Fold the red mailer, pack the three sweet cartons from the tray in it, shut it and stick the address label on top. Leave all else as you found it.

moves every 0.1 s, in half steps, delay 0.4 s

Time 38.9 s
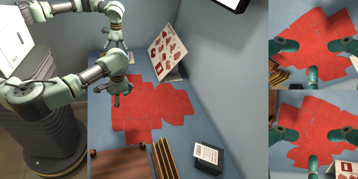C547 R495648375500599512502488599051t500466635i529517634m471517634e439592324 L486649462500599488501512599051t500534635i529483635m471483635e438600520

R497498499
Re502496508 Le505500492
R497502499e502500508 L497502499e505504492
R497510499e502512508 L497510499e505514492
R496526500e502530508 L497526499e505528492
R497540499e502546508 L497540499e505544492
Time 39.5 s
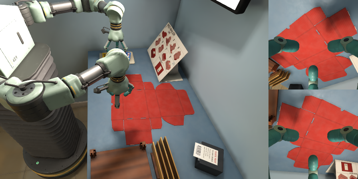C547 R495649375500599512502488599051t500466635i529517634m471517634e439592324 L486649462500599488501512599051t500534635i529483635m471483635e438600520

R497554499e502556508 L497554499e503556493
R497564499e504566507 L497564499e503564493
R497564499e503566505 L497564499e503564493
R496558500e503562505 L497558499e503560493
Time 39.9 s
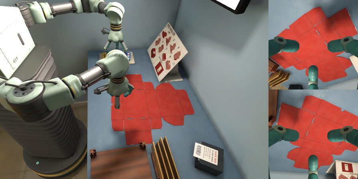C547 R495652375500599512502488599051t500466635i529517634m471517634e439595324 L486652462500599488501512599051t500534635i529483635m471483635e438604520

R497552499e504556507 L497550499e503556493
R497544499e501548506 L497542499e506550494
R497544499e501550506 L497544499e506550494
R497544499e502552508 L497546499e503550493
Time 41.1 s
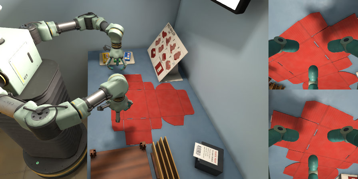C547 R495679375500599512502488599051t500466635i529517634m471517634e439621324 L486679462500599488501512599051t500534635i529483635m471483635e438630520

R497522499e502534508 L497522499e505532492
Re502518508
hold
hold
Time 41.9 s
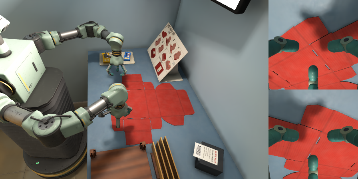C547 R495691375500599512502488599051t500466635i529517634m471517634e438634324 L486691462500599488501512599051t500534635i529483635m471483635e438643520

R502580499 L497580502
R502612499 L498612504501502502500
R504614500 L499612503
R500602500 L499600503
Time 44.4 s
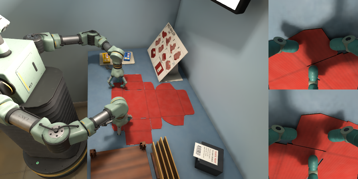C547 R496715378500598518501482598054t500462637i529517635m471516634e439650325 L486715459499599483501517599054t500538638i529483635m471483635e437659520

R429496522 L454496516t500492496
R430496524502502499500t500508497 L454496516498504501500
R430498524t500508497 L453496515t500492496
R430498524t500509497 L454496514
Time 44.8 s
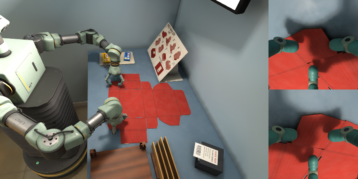C547 R487714381501598522502478598054t500463636i529517635m471516634e436651319 L481714462499598478502522598054t500537637i529483635m471483635e432660526

R430498524501502502500 L453496512t500492497
R430496524t500509497 L453496512500502500500t500492497
R431496525t500510497 L454496514
R433496524 L454498514500504500500t500491497
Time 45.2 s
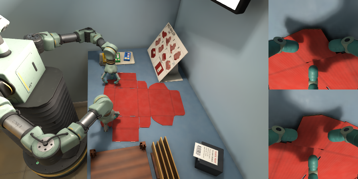C547 R476714384501598522503478597053t500464635i529517635m471516634e433652314 L473714466499598478503522598053t500536635i529483635m471483635e428660532

R441498522 L461498509
R454498516t500510496 L468498505t500490497
R471498513t500510496
Rt500511496 L488498496
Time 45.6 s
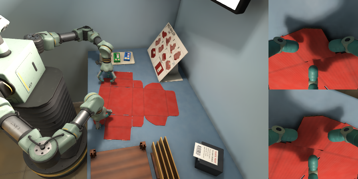C547 R465714387501598522504478597053t500464635i529517635m471516634e432653312 L466714469499598478504522598053t500536635i529483635m471483635e423660537

R494498506502500499500 Lt500490497
R497498507
Rt500511496 Lt500489497
L498496492t500489496
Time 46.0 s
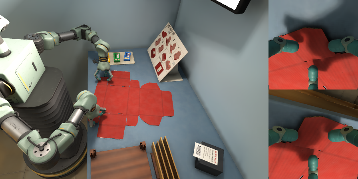C547 R457714389501598522504478597053t500465635i529517635m471516634e431654311 L461714472499598479505521598053t500535635i529483635m471483635e419660540

R498494508t500511496 L498492492497502499500
R497476511507500500500 L497474488493502500500t500488496
R499454517513500499500 L497454483486502499500
R498438527522500498500t500512495 L497438472478500502500
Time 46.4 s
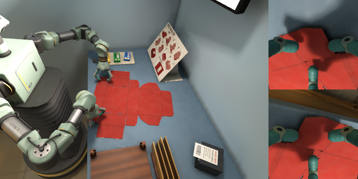C547 R457714389501598522505478597052t500465635i529517635m471516634e431655311 L461714472499598479505521598053t500535635i529483635m471483635e419660540

R498432539527498498500 L497434460475502501500t500488495
R498442550521498499500t500513495 L496442447479502501500
R500454561 L495454438488502500500
R501470567494500501500t500504501 L495470430505500501500t500496501
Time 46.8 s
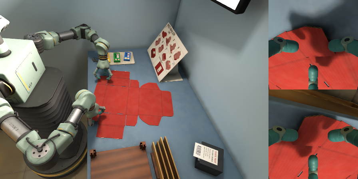C547 R457710390501597525505475597053t500465635i529517635m471516634e431654310 L461709471499597475505525597053t500535635i529483635m471483635e418659541

R501480572479500501500t500498503 L496480428519500500500t500501503
R499492575472500501500t500496504 L495492423528500499500t500504503
R500504573471500502500t500497501i497498497m503499498 L494504424529500498500t500502501i497502498m503502498
R500526566477500500500t500497501 L494524433525500499500t500503501
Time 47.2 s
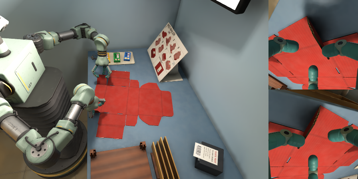C547 R457699400502594534505466594044t500477629i529517635m471516634e433651314 L460699462498594466505534594045t500523630i529483635m471483635e422657538

R498544555484500500500t500497501i497498498 L495542442518500499500t500503500
R499556548497500499500t500496502 L495554449504500500500t500504501i499501499
R498560543506500499500t500496502e507544531 L495560454493500500500t500504501
R499560533513500499500t500497501 L495562465486500499500t500503501
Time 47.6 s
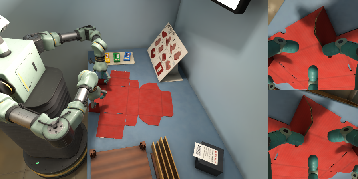C547 R458700412501598518505482598043t500475631i527516633m472516633e443645333 L460700450498598482505518598043t500525631i527484634m473484633e435654524

R497554518512500497500 L496554482486500499500
R498508492504500500500t500498500 L499508505497500499500t500502501
R498454471493500500500 L499454526507500500500
R497406448486500499500 L500406547513500499500
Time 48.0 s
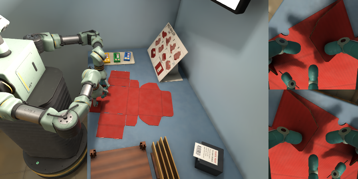C547 R458709419501599517505483598044t500471633i526515633m473516633e445649340 L459709442498599483505517598044t500529632i526485633m474485633e438658519

R500394434484500500500 L506392564515500498500
R530416423490500499500 L535416573
R566450420496500498500t500501500 L571450574505500497500t500499500
R593478415501500495500 L599480573500500496500
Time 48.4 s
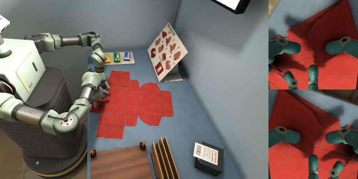C547 R458709418501598518505482598045t500469633i526515633m473516633e444652338 L459709444498598482505518598045t500531633i526485633m474485633e437662519

R603490416 L612490572
R606494419503500493500 L613494570497500495500
R608496427503500493500 L611498563498500492500
R611506437503500493500 L614506552498500492500
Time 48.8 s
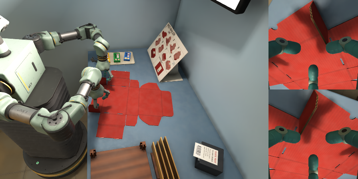C547 R466696403502599513504487599045t500469633i526515633m473516633e441639329 L469696457500599487506513599045t500531633i526485633m474485633e434648525

R616516448502500492500 L618516540498500492500
R619526458504500491500 L622526531498500492500
R616534464504500491500t500497502i504502503m497502503 L620536523498500492500t500502501i503498502m497498502
R592554479t500496502 L593554511498500492500t500504503i504498503m496498503
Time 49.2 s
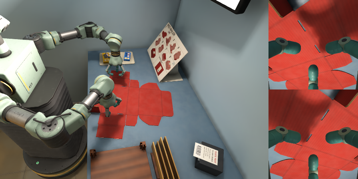C547 R485696390505599515504485599045t500470633i526515633m473516633e439639325 L489696468503599485506515599045t500530633i526485633m474485633e435647524

R562570495501500495500 L562570498t500504503
R530560503 L530558491
R509532504 L510532494
hold
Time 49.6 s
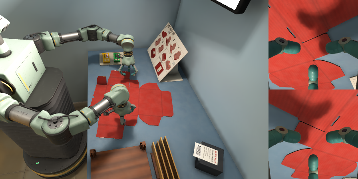C547 R505702384509598517503482598050t500467634i529517635m471517635e442643332 L510702473506598482507517598049t500532634i528484634m472484634e442648513

hold
hold
hold
hold
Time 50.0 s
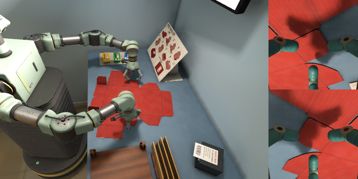C547 R510710384510598517503482598052t500466635i530517636m471517635e444647335 L514710472508598482507517598053t500534636i530483636m470483636e443652509

L498498497
L497496495
hold
hold
hold
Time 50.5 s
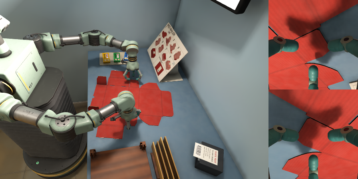C547 R510710384510598517503482598052t500466635i530517636m471517635e444648335 L514710472508598482507517598053t500534636i530483636m470483636e443653509

R497510499500502500500 L497510499499500498500
R497524499 L498524501
R496536500 L497538502
R497540502 L497538499
R497528507 L498528492
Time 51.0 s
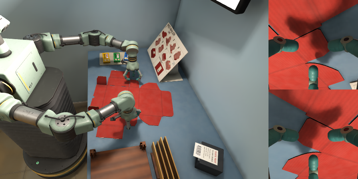C547 R510710384510598517503482598052t500466635i530517636m471517635e444648335 L514710471508598482507517598053t500534636i530483636m470483636e444653509

R497514514 L498512485
R497502518 L495502480
R498500520 L494500478498500501500
R498494513503500501500 L495494484496500500500t500501500
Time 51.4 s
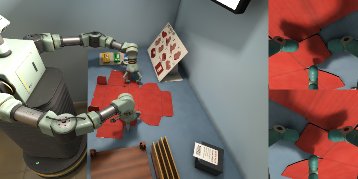C547 R510716384510598517504482598052t500466635i530517636m471517635e444652336 L514716472508598482507518598053t500534636i530483636m470483636e443657509

R498486508507500500500 L495488489491500501500
R496480505509498499500t500503499 L496482493491500501500
R496474505512498500500 L495476496488502500500t500496499
R494456506518498499500t500506497 L496458493481502500500
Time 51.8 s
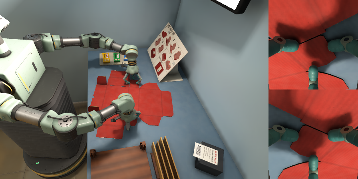C547 R510717387511598517504483598053t500464635i530517636m471517635e444652338 L514716469509598482507517598054t500536636i530483636m470483636e444657507

R496440512528498499500 L494440487472504501500t500495498
R496430521532496499500t500506497 L493430476469504503500t500494498
R496430533532496499500t500507498 L493430465471504502500t500493498
R498438546 L494438452478502502500t500492498
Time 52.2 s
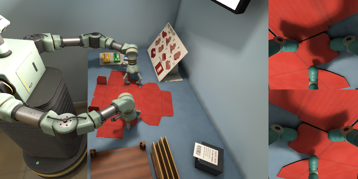C547 R510715387511597520503479598054t500463635i530517636m471517635e444651337 L514715469508597478507521597056t500538636i530483636m470483636e443656508

R498450558t500507499 L493450439488502500500t500491498
R499466568494500501500t500504500 L493466427505500501500
R499480575482502501500t500502501 L493482423519498500500t500496501
R500492577472502501500 L493494420528498499500
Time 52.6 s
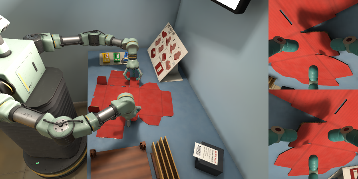C547 R510704390511593535502464593053t500464633i530517636m471517635e443650332 L514704466507593464508536593056t500539636i530483636m470483636e442654511

R499504575469504500500i497498497m503498497 L493506423528496499500t500501501i496502497m504502497
R498526567475502501500t500498502i497498499m503498499 L495526430523498500500t500503501i496502498m504502498
R499544557484502500500t500504498i489494495m511494495 L495546442516498500500t500496498i488507495m512507495
R499558548497500499500t500510495i483490491m517490491 L496558451504500500500t500490494i482511489m518510489
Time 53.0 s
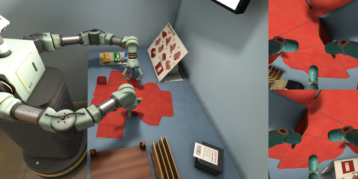C547 R510698400510593535502464593049t500471632i530517636m471517635e445646340 L513697456507593464509536593049t500529633i530483636m470483636e445650506

R500564542508500498500t500497501i500500499m499500499 L496564455493500500500t500504501i501500499m499499499
R498562532513500499500t500493503 L497562464488500500500t500507502
R496552516512500500500t500490504 L495552480488500500500t500510504
R496508493502500499500t500493502 L496508505497500499500t500507502i505497502
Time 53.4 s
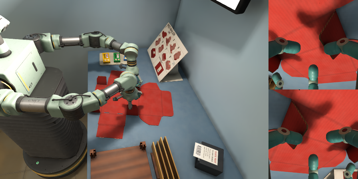C547 R511701412510597521503479598042t500473632i526515634m475515633e448643358 L513701444508597478507522597041t500527632i525485633m475486633e449649496

R497452472495500499500 L498452527506500499500
R497406448487502498500 L500406549513500499500
R491392431486502499500t500500501 L497390568516498500500t500500501
R481414411488502500500t500503499 L490414588t500497499
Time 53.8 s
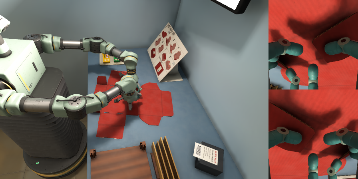C547 R511712418510596525503474597041t500470633i524514632m475514632e448651361 L513712438508596474507526596041t500530632i524486632m476486632e449657493

R473446395494500501500 L481446603t500496499
R463476385t500503499 L473478613503500501500
R455492387 L464492613
R443502394498500504500 L452502609502500503500
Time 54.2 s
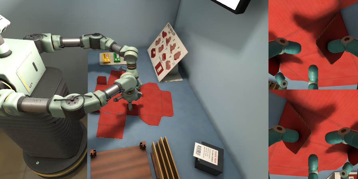C547 R511699409511598519504480598046t500466634i525515632m474515632e447640354 L513699447508598480507520598047t500534634i526485632m474485632e448646498

R433510401497500507500 L440510602503500505500
R424518406495500508500 L431518598504500507500
R419522409496500509500 L426524594505500509500
R418526412496500509500 L425528592505500509500
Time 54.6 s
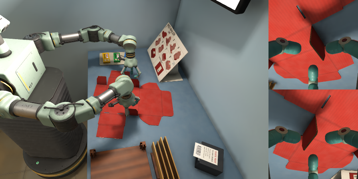C547 R505695390511598517504482598044t500470633i526515632m474515632e443638333 L509695466508598481507518598044t500530633i526485632m474485632e441644514

R421532417496500509500t500497502i504502503m497502503 L428532586505500509500t500503502i504498503m497498503
R436552433 L443550568
R457568456496500505500t500497501 L460566546t500503501i503498502
R478558479 L479558522502500503500
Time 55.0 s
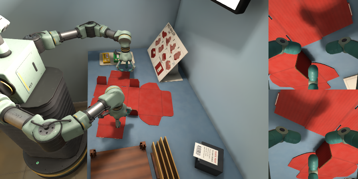C547 R492698375507599515505485599044t500470633i526515632m474515632e435639316 L498698483505599484506516599044t500530633i526485632m474485632e432646529

Rt500499500 Lt500501500m499500500
hold
Rt500500501 Lt500500501
hold
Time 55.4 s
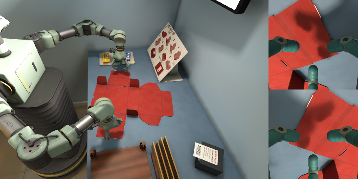C547 R482707364503599513505487599050t500467634i529517635m471517635e429645307 L489707495502599486506514599051t500533634i529483635m471483635e425650536

hold
hold
hold
R500498500
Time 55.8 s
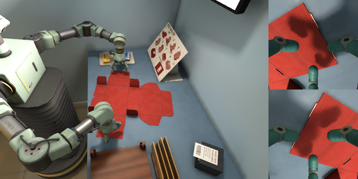C547 R481710364503599513505487599051t500466635i529517635m471517635e429645307 L488710495501599486505514599052t500534635i530483635m471483635e425651536

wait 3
R497512499 L497512499
R498528501 L499528498
R498540501 L499540498
R498540501 L499540498
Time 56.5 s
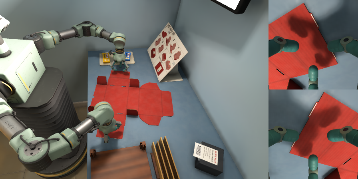C547 R482710364503599513505487599051t500466635i529517635m471517635e429645307 L488710495501599486505514599052t500534635i530483635m471483635e425651536

R497528507 L498528492
R497514514 L495512484
R496502521 L495502477
R499500522t500499501 L497500476t500501501
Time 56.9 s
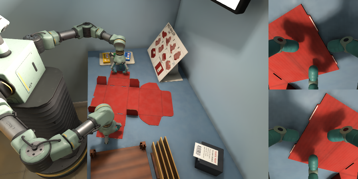C547 R482716364503599513505487599051t500466635i529517635m471517635e429648308 L489716495501599486505514599052t500534635i530483635m470483635e425654536

R500494516504500500500 L499494482496500500500
R499488510507500500500 L497488488493500500500
R499482505509500499500 L498482492490502499500
R498474504512498500500 L499474494488502500500
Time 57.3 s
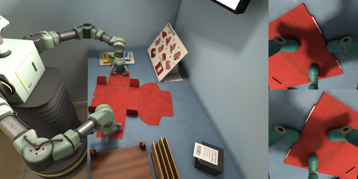C547 R482717366503599512506488599051t500466634i529517635m471517635e431649309 L488717493501599487505513599052t500534634i530483635m470483635e426655535

R497456507521498499500t500504499 L498458492481502500500t500496499
R497438511528498499500t500505499 L496438486472500501500t500495499
R497428523531500497500t500507498 L494428475468500501500t500493498
R497428534531500497500t500508497 L494426464471502502500
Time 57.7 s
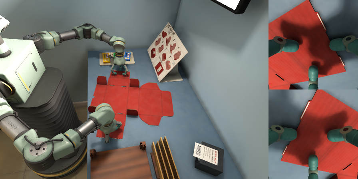C547 R482716367503599515506485599054t500462636i529517635m471517635e430649309 L488716492501599483505516598054t500538636i530483635m470483635e425655535

R497436549522498498500t500510496 L495434449478502502500t500490496
R499446559512498500500t500511496 L495446438489502502500t500489496
R500464573494498501500t500511497 L494464424504500500500t500489497
R499482575482500501500t500506497i497498497m503498497 L494484424519500500500t500494498i497502498m503502498
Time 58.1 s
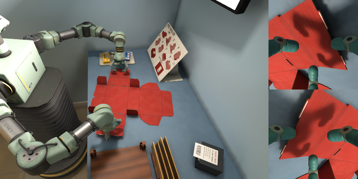C547 R482706369504596529505471595055t500460637i529517635m471517635e427649305 L488706490501595470505530595056t500540637i530483635m470483635e423653537

R498508555475500501500t500500502i496498499m503498499 L495508445525500499500t500500502i496502499m504502499
R498530524475502501500t500505499i488493494m512493494 L498528473525500499500t500496499i487507494m512507494
R497544502477502500500t500512495i481489488m519489488 L497544495525500499500t500489495i481511488m519511488
R497554495478500499500t500499499i502501499m499501499 L497552502522500498500t500502499i499501498m502501498
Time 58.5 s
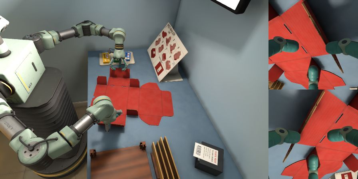C547 R482698379504594533505467594048t500470633i529517635m471517635e429646308 L488698480500594467506533594049t500529633i529483635m471483635e426650535

R498568497484500500500i508505503m492505503 L496566500516500500500t500505501i508495503m492495503
R498574501 L497572499
R499544505 L499546494
R498502508m498501501 L498502489t500501500
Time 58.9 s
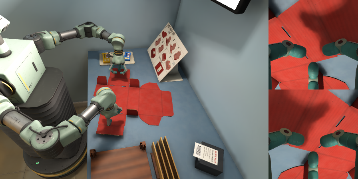C547 R483703383503598518506481598021t500478630i515508627m485509627e436643317 L488703476501598481506519598022t500522630i515491627m485491627e430649530

R498460513 L499460482
R496442521 L495440477
R499430533 L495430465
R499428545 L495428454
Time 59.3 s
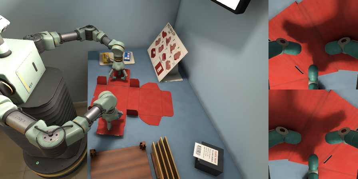C547 R483713384502599513506487599044t500470632i526515632m474515632e438648321 L488713476501599486506514599044t500530633i526485632m474485632e432654528

R501430556 L496432444
R499440564 L495438435
R501450574 L495450426
R500460582 L494460417
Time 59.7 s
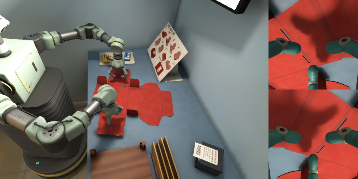C547 R483704387503599513506487599044t500470632i526515632m474515633e439644323 L487704472501599486506514599045t500530632i526485632m474485632e433650527

R501476586 L494474413
R501486579 L495484419
R499490533 L496490463
R497488480 L498490515
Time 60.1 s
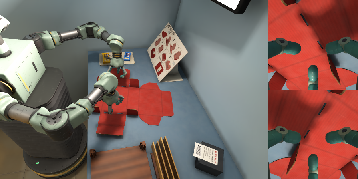C547 R484694401502599513506487599044t500470632i526515632m474515633e443636334 L486694459501599486506514599045t500530632i526485632m474485632e439644519

R495488438 L500488558
R493486423 L499486575
R493486408 L500484589
R494476401 L501478598
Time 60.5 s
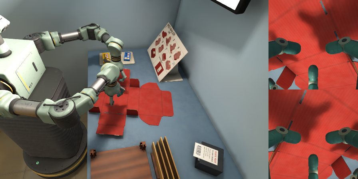C547 R484692408502599513506487599044t500470632i526515632m474515633e445635341 L486692451501599486506514599045t500530632i526485632m474485632e442643513

R495442414 L503444585
R494410440 L500410558
R496418470 L499416529
R496452486
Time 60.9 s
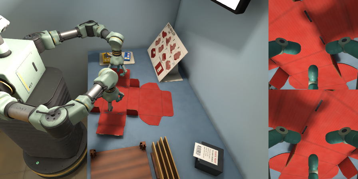C547 R483690394503599513506487599044t500470632i526515632m474515633e440634329 L487690465501599486506514599045t500530632i526485632m474485632e436641522

L497486502
hold
hold
R497496530496486498500t500497502i505503504m495503504 L498522532
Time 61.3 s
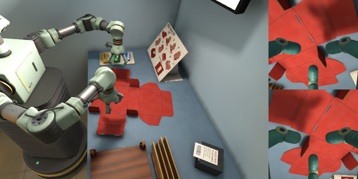C547 R483678386503599513505487599044t500470632i526515632m474515633e437626324 L487678473501599486506514599045t500530632i526485632m474485632e433633525

R497492560493472497500t500493509i512507514m488507514 L500548566
R498494585491460496500t500482514i515509513m485509513 L502570595
R500498592491456496500t500485511i512507509m488507509 L503576601
R501508586491456496500t500490505 L503580590
